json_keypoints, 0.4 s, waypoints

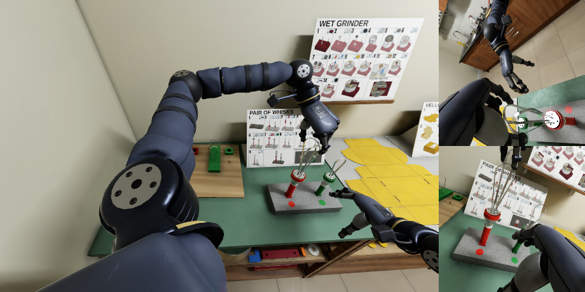R 522 111 189, -8 36 -93, 62 75 23, 96, tips 15 -12 123, 21 106 124, 4 106 125, -13 107 122, -28 104 102. L 537 277 331, 26 -1 -97, 3 100 0, 36, tips 15 -11 125, 15 -79 125, 6 -45 63, -10 -43 56, -22 -42 51. Base. Head 61 42. Camera 90 74 678, 36 65 -67, 88 -48 0
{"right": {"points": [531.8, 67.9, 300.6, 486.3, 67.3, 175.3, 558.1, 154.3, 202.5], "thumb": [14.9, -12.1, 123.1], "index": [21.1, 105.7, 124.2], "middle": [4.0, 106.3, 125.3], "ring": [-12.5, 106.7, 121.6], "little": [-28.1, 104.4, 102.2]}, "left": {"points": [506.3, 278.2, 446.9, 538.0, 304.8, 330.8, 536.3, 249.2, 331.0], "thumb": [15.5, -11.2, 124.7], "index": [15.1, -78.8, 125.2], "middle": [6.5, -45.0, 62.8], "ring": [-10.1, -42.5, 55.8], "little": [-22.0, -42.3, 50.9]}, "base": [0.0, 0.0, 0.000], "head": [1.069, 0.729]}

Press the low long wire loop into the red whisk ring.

{"right": {"points": [531.1, 68.2, 301.5, 485.7, 67.6, 176.2, 558.1, 154.0, 203.1], "thumb": [14.9, -12.0, 123.1]}, "left": {"points": [506.4, 278.9, 445.2, 538.0, 298.1, 329.2, 536.4, 256.9, 329.2], "thumb": [15.9, -23.5, 123.7], "index": [16.2, -67.9, 124.5], "middle": [6.5, -44.5, 63.5], "ring": [-10.2, -42.8, 55.7], "little": [-21.5, -41.9, 51.2]}}
